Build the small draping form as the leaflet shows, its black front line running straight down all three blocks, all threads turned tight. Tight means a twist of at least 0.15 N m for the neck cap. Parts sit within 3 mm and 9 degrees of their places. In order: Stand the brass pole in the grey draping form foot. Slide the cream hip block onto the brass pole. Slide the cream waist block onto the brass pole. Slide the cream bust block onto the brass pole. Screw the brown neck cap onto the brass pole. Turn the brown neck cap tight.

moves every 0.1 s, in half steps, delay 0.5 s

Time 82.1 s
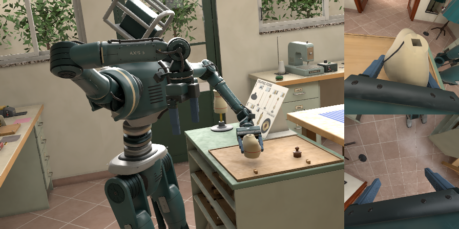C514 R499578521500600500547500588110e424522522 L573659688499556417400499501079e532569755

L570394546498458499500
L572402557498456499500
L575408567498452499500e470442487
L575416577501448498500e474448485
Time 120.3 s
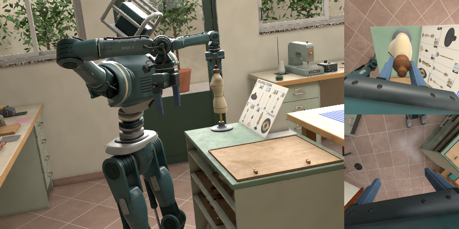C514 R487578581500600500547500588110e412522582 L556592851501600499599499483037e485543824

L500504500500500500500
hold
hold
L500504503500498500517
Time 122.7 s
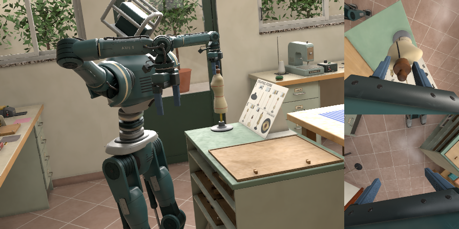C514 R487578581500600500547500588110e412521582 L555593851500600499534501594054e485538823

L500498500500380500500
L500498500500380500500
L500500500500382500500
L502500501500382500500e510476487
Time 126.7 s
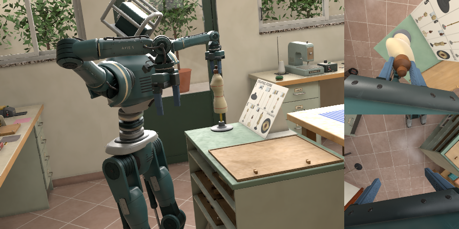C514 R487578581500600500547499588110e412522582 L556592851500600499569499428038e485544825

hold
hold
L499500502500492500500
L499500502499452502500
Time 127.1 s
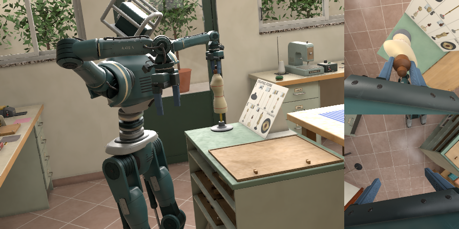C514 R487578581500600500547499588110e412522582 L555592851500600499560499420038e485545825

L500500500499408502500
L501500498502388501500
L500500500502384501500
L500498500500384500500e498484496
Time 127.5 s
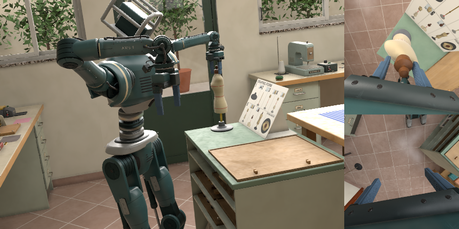C514 R487578581500600500547500588110e412522582 L555593851500600499560499420054e485545825

L502498501499384502500
L500500500499382502500
L500502500500382500500
L500500500502384501500
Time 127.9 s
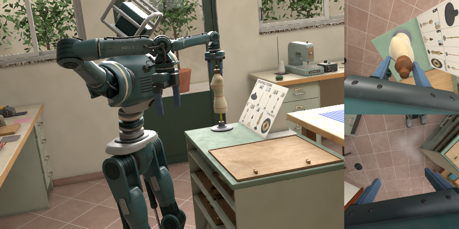C514 R487578581500600500547500588110e412522582 L555593851500600500597500475054e485543824

L500498500499384502500
L500498500500384500500
L500500500500384500500
L500500500500384500500
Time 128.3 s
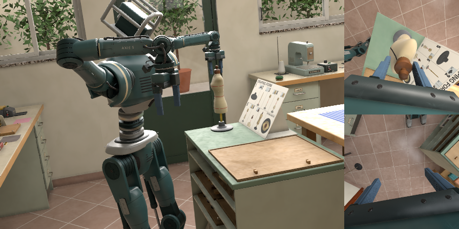C514 R487578581500600500547500588110e412522582 L555593851500600499587501549054e485541824

L502500501499384502500e506480492
L502500501500384500500
L500500500500384500500
L500500500500384500500
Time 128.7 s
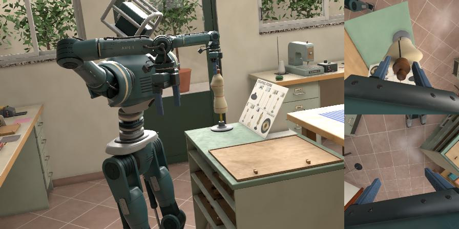C514 R487578581500600500547500588110e412522582 L555593851500600499519501598054e485538823

L500498500500382500500
L500498500500384500500
L500500500500384500500e507478490
L500500500498384499500
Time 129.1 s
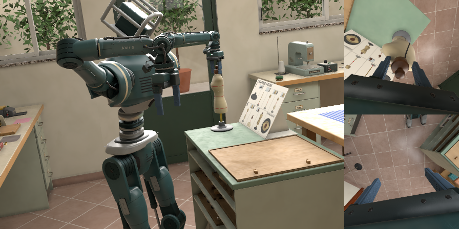C514 R487578581500600500547500588110e412522582 L556593851500600499437500578054e486534822

L500498500498384499500
L500498500500384500500
L503500500500384500500e514474485
L503500500500384500500
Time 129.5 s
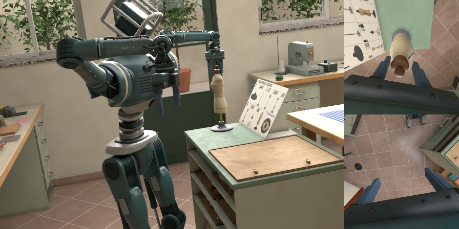C514 R487578581500600500547500588110e412522582 L555593851500600500400500502054e487531820

L500498500500392500460
L500498500500432500460
L500500500500476500460
L500502500500496500460
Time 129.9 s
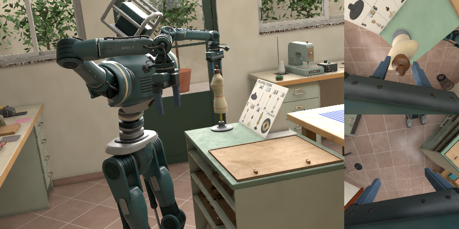C514 R487578581500600500547500588110e412521582 L555593851500600499434499425054e489526818

L500502500500500500490
L500502500500502500490
L500502500500502500490
hold
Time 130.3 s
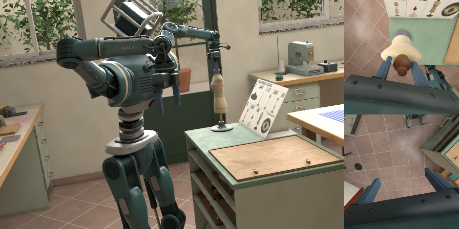C514 R487578581500600500547500588110e412521582 L555593851500600499500499400044e491522815

hold
hold
hold
L500502500500548500500
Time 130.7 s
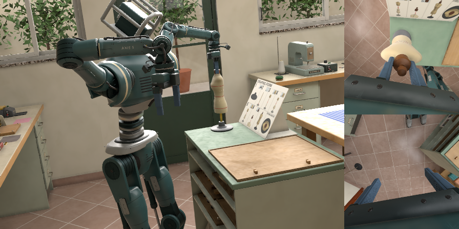C514 R487578581500600500547500588110e412521582 L555593851500600499502499400038e491521815

L500502500500596500500
L500504500500616500500
L500504500500616500500e492520511
L500506500500616500500
L500506500499618502500
L500506500499618502500
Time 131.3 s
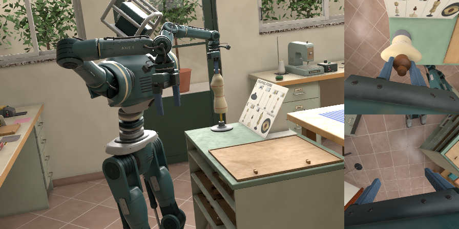C514 R487578581500600500547499588110e412521582 L555593851500600500488500401038e491522816

L498508499499616502500
L498508499499618502500
L498508499500618503500
L500508500500616503500e499514504
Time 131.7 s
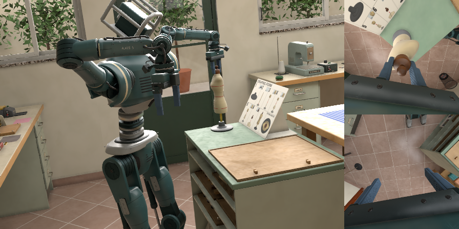C514 R487578581500600500547499588110e412522582 L555592851500600500417500444038e488527818

L497510500500616503500
L497510500500618500500
L499510502500618500500
L500512500500618503500
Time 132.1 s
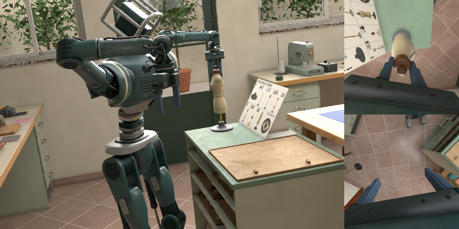C514 R487578581500600500547499588110e412522582 L555592851501600499404501528038e486532821

L500512500499618502500
L500512500500618500500
L500512500500618500500
L502514501499618502500
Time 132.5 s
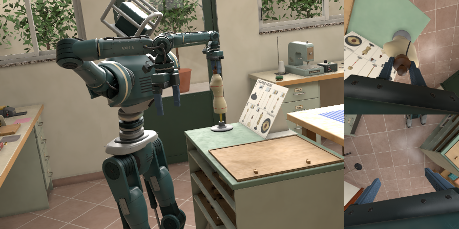C514 R487578581500600500547499588110e412521582 L555592851501600499459501591038e485536822

L502514501499618502500
L500514500499618502500
L500514500499618502500
L500516500499616502500
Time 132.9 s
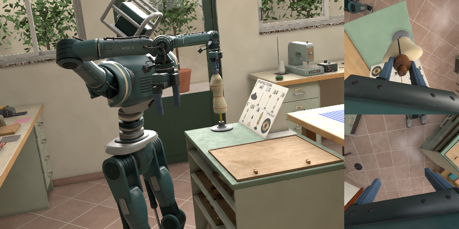C514 R487578581500600500547499588110e412522582 L555592851501600500543500590038e485539823

L500516500499616502500
L502516501499618502500
L502516501499612502500
L502516501499570502500
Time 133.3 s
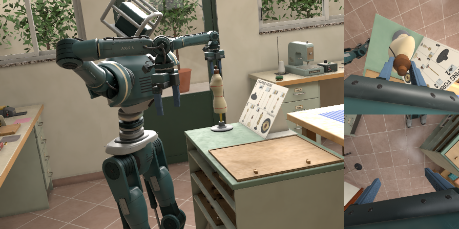C514 R487578581500600500547499588110e412522582 L555592851501600500597499525038e485542824

L502516501499528502500
hold
hold
L498516503500504503540
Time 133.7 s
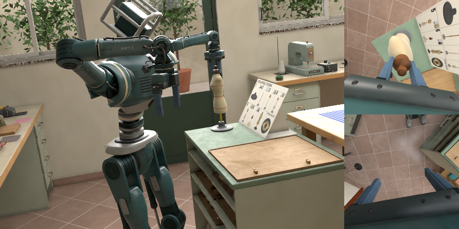C514 R486578581501600500547499588110e412522582 L555592851501600500582499443038e485544825

L498516503500504503540
L500510503500504500540
L500506500499502502540
L499506502499500502540
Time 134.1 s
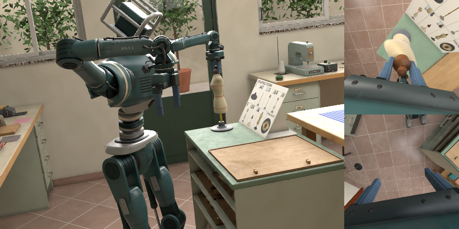C514 R487578581500600500547499588110e412522582 L556592851501600499562499421038e485545825

L499500502498500499540
L500498500500500497533
L500498500500500500500
hold
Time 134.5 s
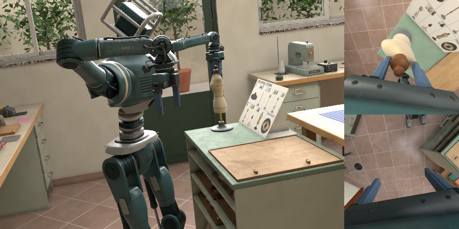C514 R487578581500600500547499588110e412522582 L555593851500600500560500420059e485545825

hold
hold
hold
hold
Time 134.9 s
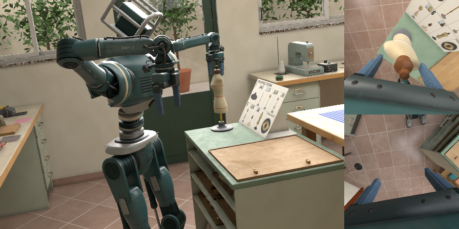C514 R487578581500600500547500588110e412522582 L555594851500600499560499420095e485546825

L500490500
L500474500
L500452500
L501432498
L501420498e516474492
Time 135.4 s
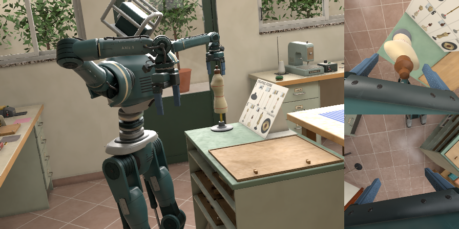C514 R487578581500600500547500588110e412521582 L555594851500600499560499420110e485545825

L500414500e515460487
L500416500e518454483
L501424498e517452481
L501444498e510456480
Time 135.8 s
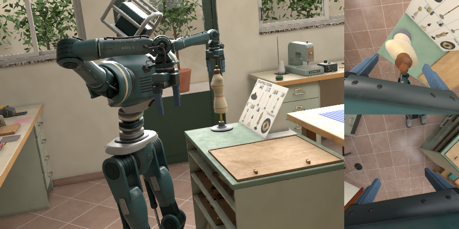C514 R487578581500600500547500588110e412521582 L555588851500600499560499420110e486544824

L501464498
L500482500
hold
hold
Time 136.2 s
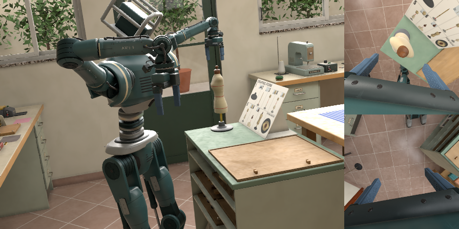C514 R487578581500600500547500588110e412522582 L555570851500600499560500420110e490536822

hold
hold
hold
hold
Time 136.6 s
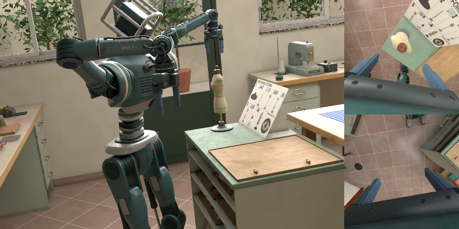C514 R487578581500600500547500588110e412522582 L555561851499600499560500420110e492530819

hold
hold
hold
hold
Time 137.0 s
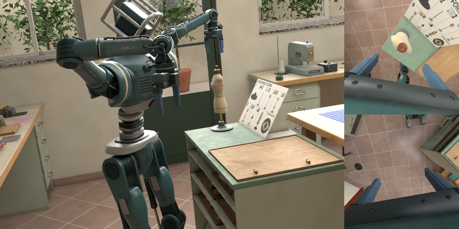C514 R487578581500600500547500588110e412522582 L555561851499600499560500420110e492530819

hold
hold
hold
hold
